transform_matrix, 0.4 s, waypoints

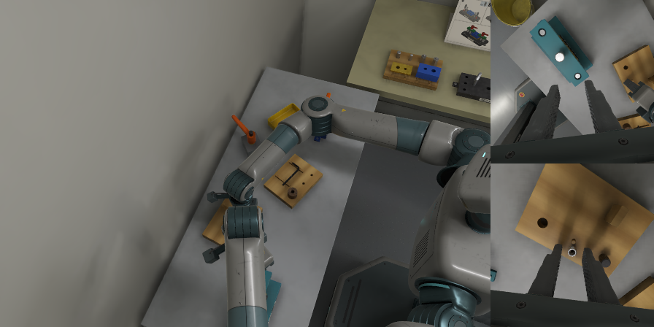R 633 43 54, 0 0 -100, 25 -97 0, 32. L 519 243 320, 0 0 -100, 87 -50 0, 40. Camera 345 535 1370, 24 -46 -86, -93 -37 -6
right matrix: 0.969 0.246 -0.003 0.633 0.246 -0.969 -0.001 0.043 -0.003 0.000 -1.000 0.054; gripper: 0.032
left matrix: 0.497 0.868 -0.001 0.519 0.868 -0.497 -0.001 0.243 -0.001 0.000 -1.000 0.320; gripper: 0.040

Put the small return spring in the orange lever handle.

right matrix: 0.969 0.247 -0.001 0.633 0.247 -0.969 -0.001 0.043 -0.002 0.000 -1.000 0.046
left matrix: 0.497 0.868 -0.001 0.519 0.868 -0.497 0.001 0.243 0.001 -0.001 -1.000 0.320
